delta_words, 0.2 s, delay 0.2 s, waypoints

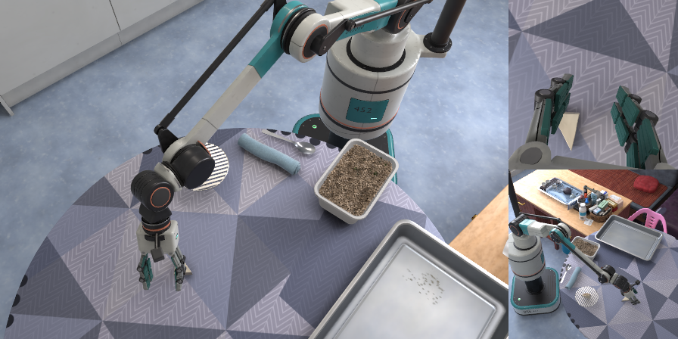R -239 1047 320, -2 87 -50, -100 0 4, 66. Camera 1110, -1 86 51, 100 2 0

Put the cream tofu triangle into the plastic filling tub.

R right 7 up 2 away 18 ccw 17 close 6
